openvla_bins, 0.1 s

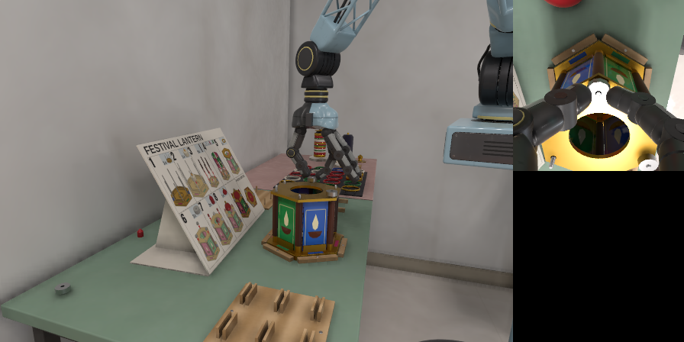R 147 0 869, -1 98 21, 92 9 -39, 13, tips 0 -19 174, 30 108 169, 0 18 177, -30 110 169. Camera 357, 0 -98 -21

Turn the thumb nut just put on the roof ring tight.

128 128 128 128 128 128 0 128 130 127 128 126 130 128 126 128 128 127 129
